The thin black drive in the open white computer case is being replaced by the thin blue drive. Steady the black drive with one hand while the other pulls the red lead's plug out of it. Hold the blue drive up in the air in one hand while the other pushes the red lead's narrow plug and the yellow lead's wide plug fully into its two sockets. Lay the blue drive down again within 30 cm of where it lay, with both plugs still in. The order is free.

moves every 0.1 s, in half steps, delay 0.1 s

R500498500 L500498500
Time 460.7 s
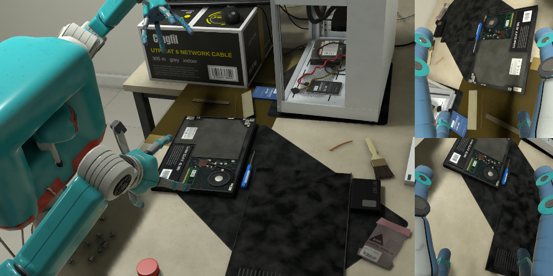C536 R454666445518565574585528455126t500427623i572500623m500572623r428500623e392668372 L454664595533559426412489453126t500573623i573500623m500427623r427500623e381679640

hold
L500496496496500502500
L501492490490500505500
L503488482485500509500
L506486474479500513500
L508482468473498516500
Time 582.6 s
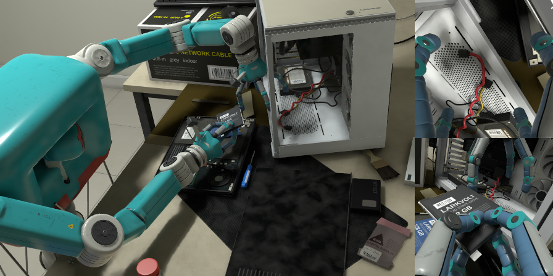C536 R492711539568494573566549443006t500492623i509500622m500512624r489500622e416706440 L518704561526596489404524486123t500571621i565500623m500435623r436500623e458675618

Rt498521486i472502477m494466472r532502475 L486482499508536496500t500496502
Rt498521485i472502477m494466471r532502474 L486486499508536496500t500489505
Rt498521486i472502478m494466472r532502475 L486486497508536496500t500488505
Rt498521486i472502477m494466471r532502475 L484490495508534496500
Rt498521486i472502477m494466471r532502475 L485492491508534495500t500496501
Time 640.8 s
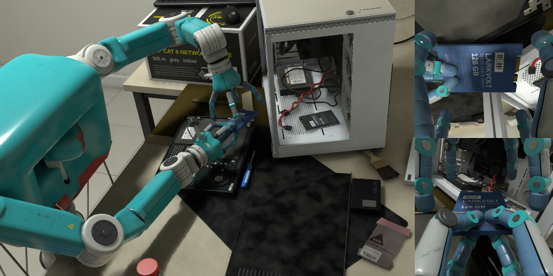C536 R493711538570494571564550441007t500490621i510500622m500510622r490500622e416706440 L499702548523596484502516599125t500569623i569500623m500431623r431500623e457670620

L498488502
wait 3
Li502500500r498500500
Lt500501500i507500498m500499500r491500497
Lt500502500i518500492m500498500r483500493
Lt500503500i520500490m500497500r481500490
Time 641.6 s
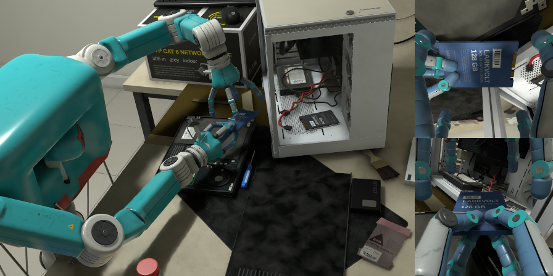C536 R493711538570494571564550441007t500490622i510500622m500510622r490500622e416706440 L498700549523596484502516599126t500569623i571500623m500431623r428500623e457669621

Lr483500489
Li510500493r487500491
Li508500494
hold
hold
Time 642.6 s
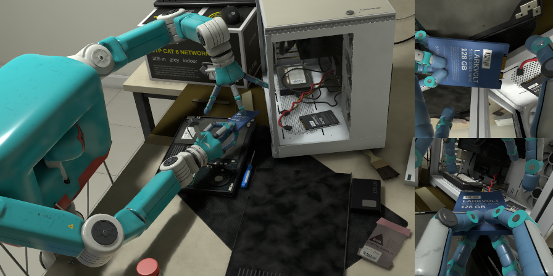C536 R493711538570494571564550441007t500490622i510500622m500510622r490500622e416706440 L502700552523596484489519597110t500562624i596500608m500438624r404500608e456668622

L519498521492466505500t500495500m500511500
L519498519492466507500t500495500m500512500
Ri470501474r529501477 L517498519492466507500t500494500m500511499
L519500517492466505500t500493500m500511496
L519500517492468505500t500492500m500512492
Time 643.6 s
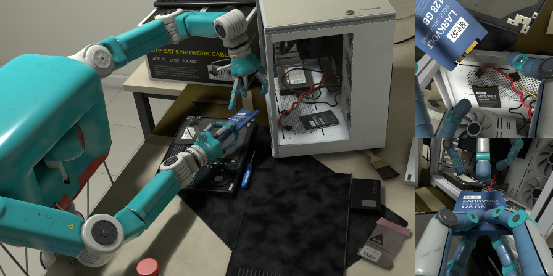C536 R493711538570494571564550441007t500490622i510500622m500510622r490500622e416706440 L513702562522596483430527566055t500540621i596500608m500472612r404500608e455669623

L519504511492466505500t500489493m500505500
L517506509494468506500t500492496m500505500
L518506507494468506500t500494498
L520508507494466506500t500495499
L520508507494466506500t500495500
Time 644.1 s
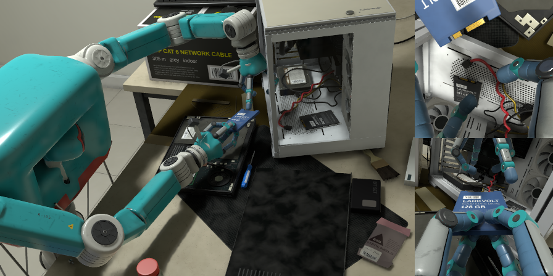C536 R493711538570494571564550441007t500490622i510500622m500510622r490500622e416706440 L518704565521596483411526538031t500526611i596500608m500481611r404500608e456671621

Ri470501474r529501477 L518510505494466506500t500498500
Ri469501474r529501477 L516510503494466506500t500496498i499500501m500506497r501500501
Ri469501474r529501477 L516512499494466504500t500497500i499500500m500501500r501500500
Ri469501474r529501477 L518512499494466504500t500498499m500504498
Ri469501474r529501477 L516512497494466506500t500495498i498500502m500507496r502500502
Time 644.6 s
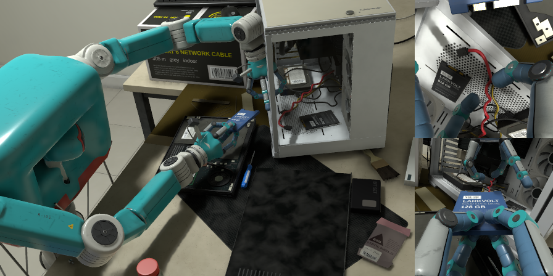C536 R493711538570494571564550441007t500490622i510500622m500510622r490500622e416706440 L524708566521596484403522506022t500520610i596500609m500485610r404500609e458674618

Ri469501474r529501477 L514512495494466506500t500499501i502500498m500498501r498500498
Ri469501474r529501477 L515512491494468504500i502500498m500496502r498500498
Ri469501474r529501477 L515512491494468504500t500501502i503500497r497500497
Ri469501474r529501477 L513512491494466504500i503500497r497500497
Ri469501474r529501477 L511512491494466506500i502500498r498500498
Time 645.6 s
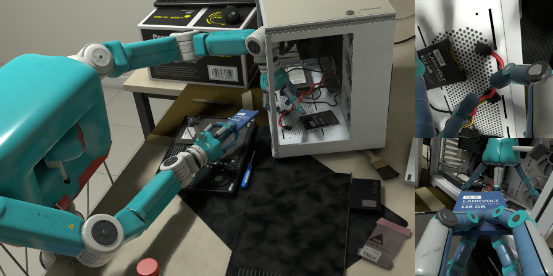C536 R493711538570494571564550441007t500490622i510500622m500510622r490500622e416706440 L532716561521597486421508440022t500518611i591500613m500483611r408500613e464682609

Ri469501474r529502477 L505510490494468506500
Ri469501474r529502477 L503508488494470504500i504500497
Rt500517489i469501474r529502477 L501508484494472504500
Ri469502474r529502477 L499510480496476504500
Ri469502474r529502477 L497508478498480502500i503500497
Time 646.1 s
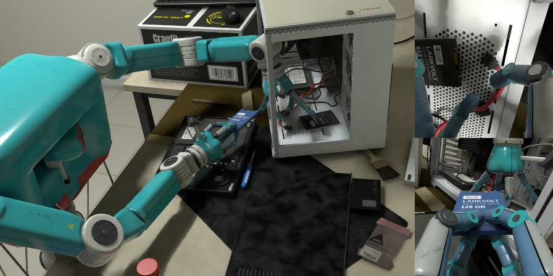C536 R493711538570494571564550441007t500490622i510500622m500510622r490500622e416706440 L533720558520597486439501420022t500518611i592500612m500483611r408500612e465685606

Ri469502474r529502477 L497504486500488500500i503500497
Ri469502474r529502477 Li503500497
Ri469502474r529502477 Li502500498
Ri469502474r529502477
Ri469502474r529502477 L498498500t500499500i503500497m500501500
Ri469502474r529502477 L496506500r497500497
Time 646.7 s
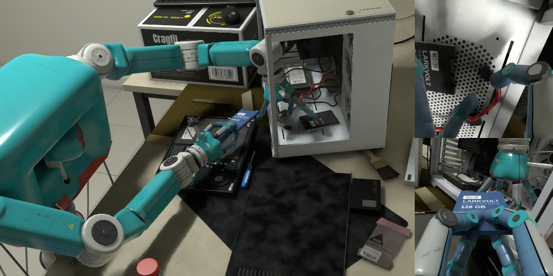C536 R493711538570494571564550441007t500490622i510500622m500510622r490500622e416706440 L533722555520597487447500415022t500518611i592500612m500483611r408500612e466686604

Ri469502474r529502477 L496516500i505500495
Ri469502474r529502477 L496520500
Ri469502474r529502477 L496518500
Ri469502473m500469474r529502477 L496514500500498500500i503500497
Ri469502473r529502477 L496510500i503500497
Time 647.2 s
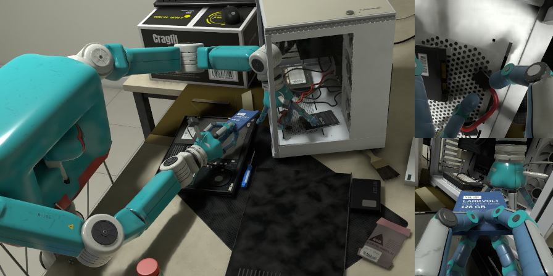C536 R493711538570494571564550441007t500490622i510500622m500510622r490500622e416706440 L532726555520597487448500415020t500517611i593500611m500484611r409500613e465688605

Ri469502473r529502477
Ri469502473r529502477 L498498500
Ri469502473r529502477
Ri469502473r529502477
Ri469502473r529502477
Ri469502473r529502477 L500500500
Ri469502473r529502477 L500502500
Ri469502473r529502477 L500506500
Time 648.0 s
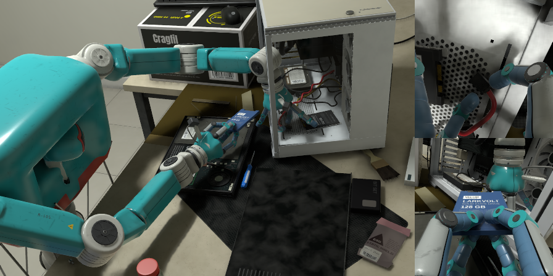C536 R493711538570494571564550441007t500490622i510500622m500510622r490500622e416706440 L532728555520597487448500415020t500517611i593500612m500484611r409500613e465689604

Ri469502473r529502477 L500508500
Ri469502473r529502477 L500508498
Ri469502473r529502477 L500506498
Ri469502473r529502477 L498498500
Ri469502473r529502477 L498496502t500501501m500499501
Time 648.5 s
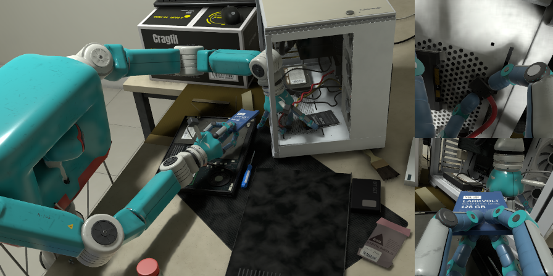C536 R493711538570494571564550441007t500490622i510500622m500510622r490500622e416706440 L532730554520597487448500415019t500516610i592500612m500484610r409500613e465690604

Ri469502473r529502477
Ri469502473r529502477 Lt500501501
Ri469502473r529502477
Ri469502473r529502477 Lt500501501
Ri469502473r529502477 Lt500499501m500501500r495500496
Ri469502473r529502477 Lt500495500m500505500
Ri469502473r529502477 L500500500
Ri469502473r529502477 Lt500495500m500505500
Ri469502473r529502477 L498500500m500505500
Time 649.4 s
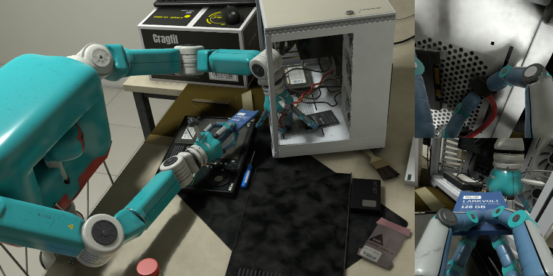C536 R493711538570494571564550441007t500490622i510500622m500510622r490500622e416706440 L532730555520597488448500414012t500512611i593500612m500487611r405500609e465690604

Ri469502473r529502477 Lt500497498i503500497m500506497
Ri469502473r529502477 L498502500t500492493i501500499m500514489r503500502
Ri469502473r529502477 Lt500487489i498500502m500520482r505500505
Ri469502473r529502477 Li496500503m500520482r507500506
Ri469502473r529502477 Lt500487489i496500503m500521482r506500505
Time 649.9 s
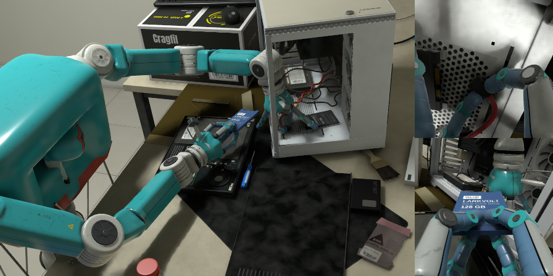C536 R493711538570494571564550441007t500490622i510500622m500510622r490500622e416706440 L532730555521597488448500414010t500511610i590500614m500488611r408500612e465690604

Ri469502473r529502477 Li496500503r505500504
Ri469502473r529502477 L498502500i496500503r504500503
Ri469502473r529502477 Lt500487490
Ri469502473r529502477
Ri469502473r529502477
Ri469502473r529502477
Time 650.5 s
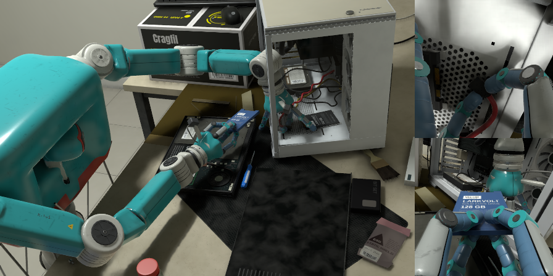C536 R493711538570494571564550441007t500490622i510500622m500510622r490500622e416706440 L532730555521597488448500414009t500511610i584500618m500488611r415500617e465690604

Ri469502473r529502477
Ri469502473r529502477
Ri469502473r529502477
Ri469502473r529502477
Ri469502473r529502477
Ri469502473r529502477
Ri469502473r529502477
Ri469502473r529502477
Ri469502472r529502477 L498496500
Ri469502472r529502477 L498488500
Ri469502472r529502477 L498476504r501500501
Ri469502472r529502477 L493464510t500491494m500516488
Ri469502472r529502477 L493462514498506500500t500495496i499500500m500511492
Ri469502472r529502477 L495466518498514502500
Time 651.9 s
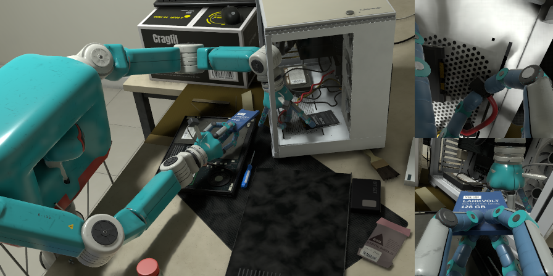C536 R493711538570494571564550441007t500490622i510500622m500510622r490500622e416706440 L532726556520597488448500415009t500511610i584500618m500488611r415500618e465688605

Ri469502472r529502477 L495470518500524500500
Ri469502472r529502477 L495470518502530498500t500494497i497500501
Ri469502472r529502477 L491474515502532498500i495500502
Ri469502472r529502477 L489474513502532498500
Ri469502472r529502477 L489476511502532498500i495500503
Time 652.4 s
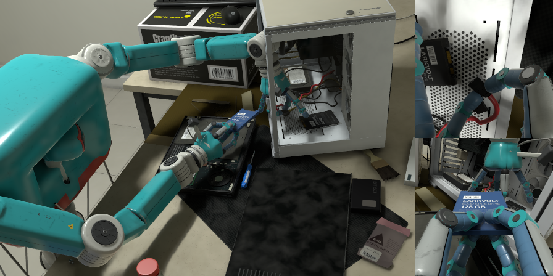C536 R493711538570494571564550441007t500490622i510500622m500510622r490500622e416706440 L530718560518597483430500428009t500511611i580500619m500488611r416500618e464684609

Ri469502472r529502477 L489476509502532498500
Ri469502472r529502477 L488478505502532498500
Ri469502472r529502477 L488480505502534496500
Ri469502472r529502477 L490480505502534496500
Ri469502472r529502477 L490482503502532498500i501500499
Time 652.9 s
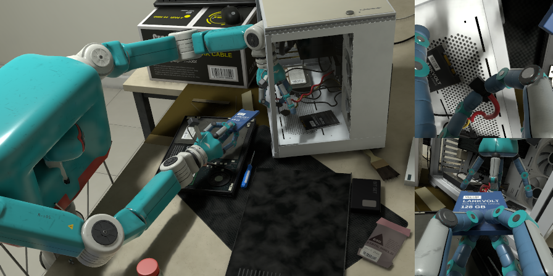C536 R493711538570494571564550441007t500490622i510500622m500510622r490500622e416706440 L527712562514597480411504454009t500511611i576500622m500488611r416500618e463680612

Ri469502472r529503477 L490482503502532498500
Ri469502472r529503477 L488482503502532498500
Ri469502472r529503477 L488484501502532496500i499500500
Ri469502472r529503477 L488486499502532496500
Ri469502472r529503477 L488488499502532498500
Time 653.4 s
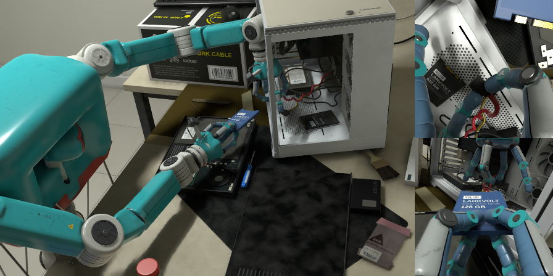C536 R493711538570494571564550441007t500490622i510500622m500510622r490500622e416706440 L524708562511597478402507484009t500511611i576500621m500488611r416500618e462678613

Ri469502472r529503477 L490486499502532496500
Ri469502472r529503477 L488488497500532496500
Ri469502472r529503477 L488490497500532496500
Ri469502472r529503477 L488494497502532496500
Ri469502472r529503477 L488494497502532498500
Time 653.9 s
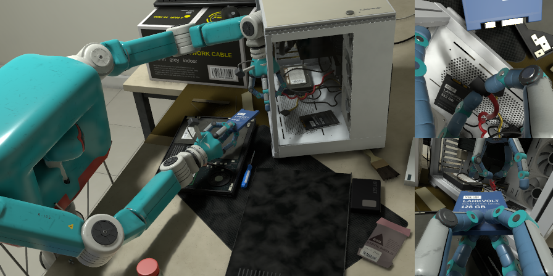C536 R493711538570494571564550441007t500490622i510500622m500510622r490500622e416706440 L522706562507597477402511514009t500511611i575500622m500488611r416500618e462677614

Ri469502472r529503477 L488496497502532498500
Ri469502472r529503477 L490500495500532496500
Ri469502472m500469473r529503477 L488502495500534496500
Ri469502472r529503477 L488504495500534496500
Ri469502472r529503477 L488506495500530496500
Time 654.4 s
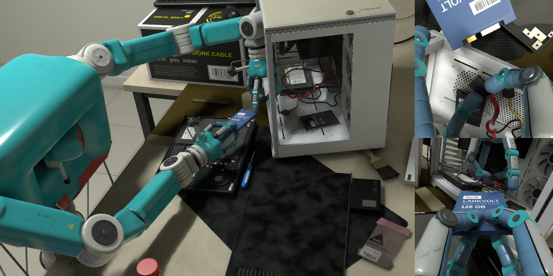C536 R493711538570494571564550441007t500490622i510500622m500510622r490500622e416706440 L519706561503597476412513545009t500511611i575500622m500488611r416500618e462677614

Ri469502472r529503477 L488508493500528496500
Ri469502472r529503477 L488510493502524496500
Ri469502472r529503477 L488512495502520498500
Ri469503472r529503477 L492508498500514500500
Ri469503472r529503477
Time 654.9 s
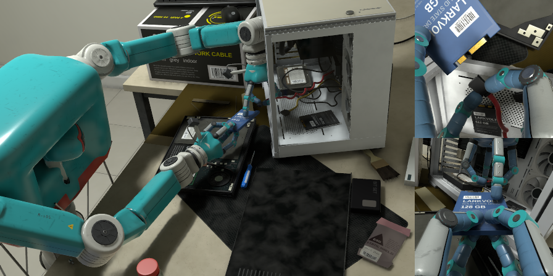C536 R493711538570494571564550441007t500490622i510500622m500510622r490500622e416706440 L516709559500597477426515565009t500511611i575500622m500488611r416500618e462678614

Ri469503472r529503477
Ri469503472r529503477 L498496500
Rt500516490i469503472r529503477
Ri469503472r529503477
Ri469503472r529503477
Ri469503472r529503477
Ri468503472r529503477 L498498500
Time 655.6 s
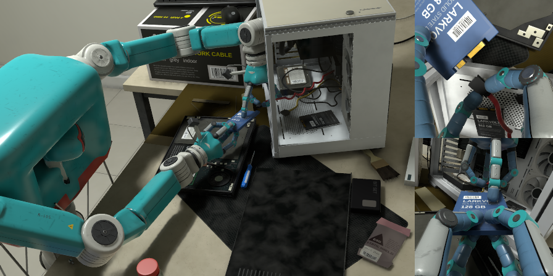C536 R493711538570494571564550441007t500490622i510500622m500510622r490500622e416706440 L516710559499597477428515567009t500511611i575500622m500488611r416500618e462678614

Ri468503472r529503477 L494498498
Ri468503472r529503477 L492498496502502500500
Ri468503472r529503477 L490498493502504500500
Ri468503472r529503477 L491500491
Ri468503472r529503477 L492500494500502500500
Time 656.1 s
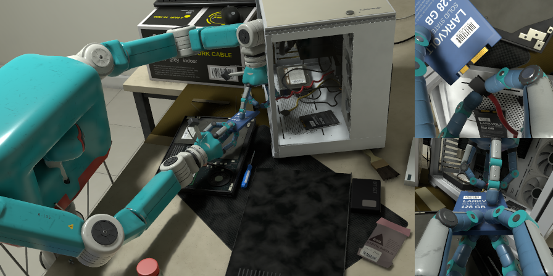C536 R493711538570494571564550441007t500490622i510500622m500510622r490500622e416706440 L514710558499598478429515568010t500511611i575500622m500488611r416500618e462678614

Ri468503472r529503477 L494498496
Ri468503472r529503477 L494498496500502500500
Ri468503472r529503477 L494498496
Ri468503472r529503477
Ri468503472r529503478 L496496500
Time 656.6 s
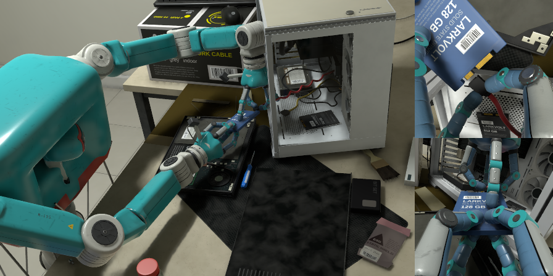C536 R493711538570494571564550441007t500490622i510500622m500510622r490500622e416706440 L513710556498598478429515569010t500511611i575500622m500488611r416500618e462679613

Ri468503472r529503478
Ri468503472r529503478
Ri468503472r529503478
Ri468503472r529503478 L498498498
Ri468503472r529503478 L496498498
Ri468503472r529503478 L494498496
Ri468503472r529503478 L494498496t500493495m500513490
Ri468503472r529503478 L494498496m500512491
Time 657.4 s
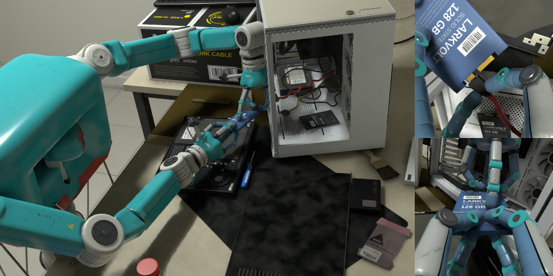C536 R493711538570494571564550441007t500490622i510500622m500510622r490500622e416706440 L513711556498598478429515569010t500511611i575500622m500488611r416500618e462679613

Ri468503472r529503478 Lt500492494m500514489
Ri468503472r529503478 Lt500491493m500516487
Ri468503472r529503478 Lt500490492m500518485
Ri468503472r529503478 Lt500488491m500520483
Ri468503472r529503478 Lt500487489m500522480
Ri468503472r529503478 L496496498
Ri468503472r529503478
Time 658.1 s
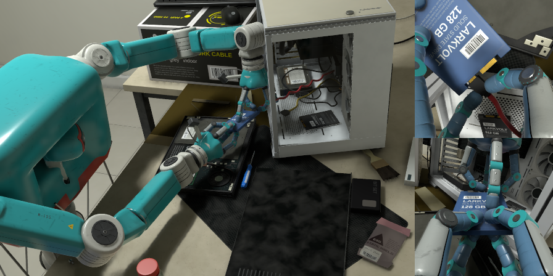C536 R493711538570494571564550441007t500490622i510500622m500510622r490500622e416706440 L512711555498598478429515569009t500511611i575500622m500488611r416500618e462679613

Ri468503472r529503478 L494496498
Ri468503472r529503478 L494498496
Ri468503472r529503478 L494498496
Ri468503472r529503478 L494496496
Ri468503472r528503478 L492496496
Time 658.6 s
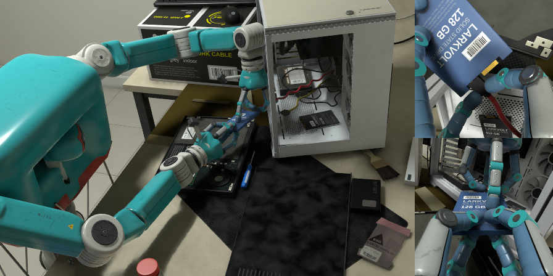C536 R493711538570494571564550441007t500490622i510500622m500510622r490500622e416706440 L512711555499598478429514569009t500511611i575500622m500488611r416500618e462679613

Ri468503472r528503478
Ri468503472r528503478
Ri468503472r528503478 L494496496500502500500
Ri468503472r528503478
Ri468503472r528503478
Ri468503472r528503478
Ri468503472r528503478
Ri468503472r528503478 L492496496
Ri468503472r528503478 L492496494
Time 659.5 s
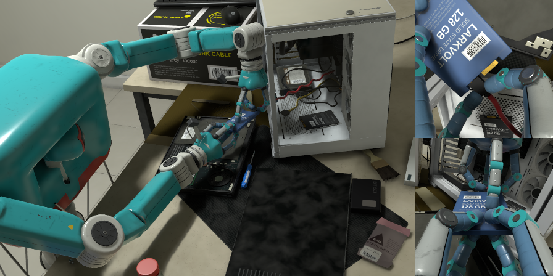C536 R493711538570494571564550441007t500490622i510500622m500510622r490500622e416707440 L511711555499598479429514569009t500511611i575500622m500488611r416500618e462679613

Ri468503472r528503478
Ri468503472r528503478
Ri468503472r528503478 L492498496
Ri468503472r528503478
Ri468503472r528503478
Ri468503472r528503478 L496496498
Ri468503472r528503478 L498496500
Ri468503472r528503478 L500496502
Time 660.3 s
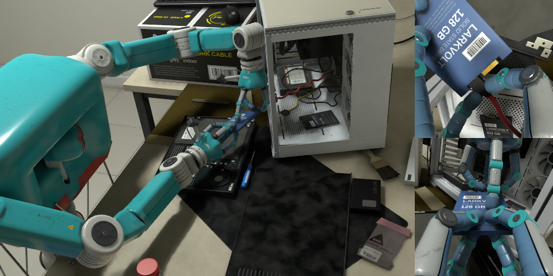C536 R493711538570494571564550441007t500490622i510500622m500510622r490500622e416707440 L511711555499598478430514570009t500511611i575500622m500488611r416500618e462679613

Ri468503472r528503478 L500496502
Ri468503472r528503478 L500496502
Ri468503472r528503478 L500496502
Ri468503472r528503478 Lt500489492m500520483
Ri468503472r528503478 Lt500492495i499500501m500515488
Ri468503472r528503478 Lt500495497m500512491
Ri468503472r528503478
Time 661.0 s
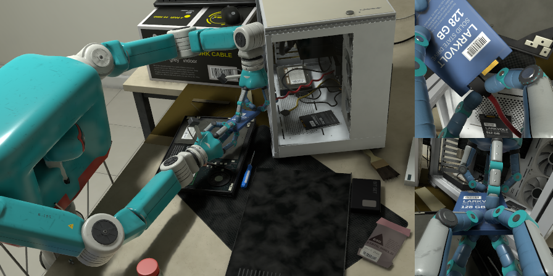C536 R493711538570494571564550441007t500490622i510500622m500510622r490500622e416706440 L512710555498598478430514570009t500511611i575500622m500488611r416500618e462679613

Ri468503472r528503478 Lt500496498m500509494
Ri468503472r528503478 L498496500t500499499i500500499m500503498
Ri468503471r528503478 L496496498t500501500m500499500
Ri468503471r528503478 Lt500502500m500498500
Ri468503471r528503478 Lt500504500i501500500m500496500
Ri468503471r528503478 L498498500t500505500i502500500m500495500r499500499
Ri468503471r528503478 Lt500512501i511500495m500489500r494500496
Ri468503471r528503478 Li514500492r493500495
